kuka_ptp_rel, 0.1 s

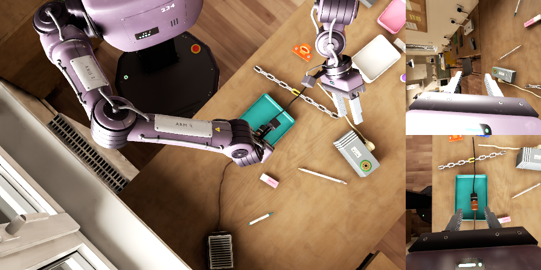R joints 106 -5 -115 68 -49 39 -122, 494 158 176, -18 36 -91, 89 45 0, 51. L joints 98 90 -78 126 -59 -24 -145, 547 365 358, 84 5 -53, -53 -9 -85, 54. Torso joints 714. Base. Camera 570 -60 1338, -12 6 -99, 39 92 0

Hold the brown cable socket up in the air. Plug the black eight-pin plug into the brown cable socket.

R: PTP_REL {A1 0.11, A2 0.02, A3 0.00, A4 -0.06, A5 -0.06, A6 0.15, A7 -0.05}
